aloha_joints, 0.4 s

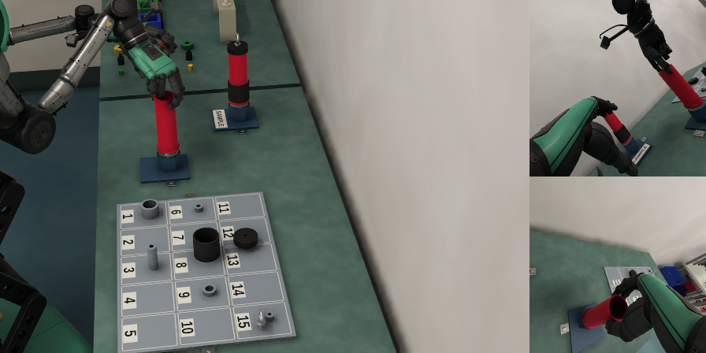R joints 19 -7 -12 105 -46 -115 69, 453 -218 185, 0 0 -100, 21 -98 0, 40, tips 15 18 124, 24 74 126, 6 73 125, -10 43 56, -22 42 51. L joints 30 7 -16 63 95 -57 -86, 571 -13 156, 26 -66 -70, -26 65 -71, 96, tips 15 12 123, 21 -106 124, 4 -106 125, -12 -107 122, -28 -104 102. Torso joints 342. Base. Camera -525 -1660 1184, 54 61 -58, 75 -67 0
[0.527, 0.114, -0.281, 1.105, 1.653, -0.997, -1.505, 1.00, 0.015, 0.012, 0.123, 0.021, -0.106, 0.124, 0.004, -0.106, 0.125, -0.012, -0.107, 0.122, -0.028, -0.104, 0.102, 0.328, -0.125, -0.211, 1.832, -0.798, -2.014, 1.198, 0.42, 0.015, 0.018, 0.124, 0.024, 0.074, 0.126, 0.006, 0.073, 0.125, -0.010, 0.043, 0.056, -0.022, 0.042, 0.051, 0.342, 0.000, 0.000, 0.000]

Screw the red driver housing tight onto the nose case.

[0.527, 0.115, -0.281, 1.107, 1.652, -0.996, -1.503, 1.00, 0.015, 0.012, 0.123, 0.021, -0.106, 0.124, 0.004, -0.106, 0.125, -0.012, -0.107, 0.122, -0.028, -0.104, 0.102, 0.300, -0.039, -0.252, 1.902, -0.681, -1.982, 1.120, 0.45, 0.015, 0.017, 0.124, 0.024, 0.075, 0.126, 0.006, 0.075, 0.125, -0.010, 0.043, 0.056, -0.021, 0.041, 0.052, 0.341, 0.000, 0.000, 0.000]
